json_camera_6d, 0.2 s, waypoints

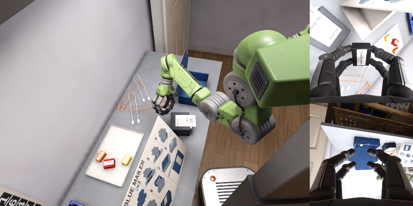R 626 -263 1117, -68 40 61, -8 79 -60, 28, tips 18 -22 146, 18 22 146, -18 22 146, -18 -22 146. L 41 34 1053, -12 90 43, -80 16 -57, 38, tips 18 27 146, 18 -28 146, -18 -27 146, -18 27 146. Base. Camera 1036, -9 -61 -79
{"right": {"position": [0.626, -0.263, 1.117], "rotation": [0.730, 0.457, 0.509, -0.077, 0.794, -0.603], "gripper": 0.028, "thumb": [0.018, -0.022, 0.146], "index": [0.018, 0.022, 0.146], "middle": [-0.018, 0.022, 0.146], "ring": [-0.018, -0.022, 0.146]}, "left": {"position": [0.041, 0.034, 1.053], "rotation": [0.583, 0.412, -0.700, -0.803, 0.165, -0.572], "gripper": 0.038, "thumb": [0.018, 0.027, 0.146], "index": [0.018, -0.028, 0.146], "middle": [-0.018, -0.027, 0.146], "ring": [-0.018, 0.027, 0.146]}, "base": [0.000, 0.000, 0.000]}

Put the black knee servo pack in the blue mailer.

{"right": {"position": [0.626, -0.263, 1.117], "rotation": [0.729, 0.457, 0.509, -0.077, 0.794, -0.603], "gripper": 0.028, "thumb": [0.019, -0.022, 0.146], "index": [0.018, 0.022, 0.146], "middle": [-0.018, 0.022, 0.146], "ring": [-0.018, -0.022, 0.147]}, "left": {"position": [0.092, 0.026, 1.069], "rotation": [0.513, 0.436, -0.739, -0.843, 0.096, -0.529], "gripper": 0.023, "thumb": [0.018, 0.011, 0.141], "index": [0.018, -0.004, 0.138], "middle": [-0.018, -0.004, 0.138], "ring": [-0.018, 0.004, 0.138]}, "base": [0.000, 0.000, 0.000]}
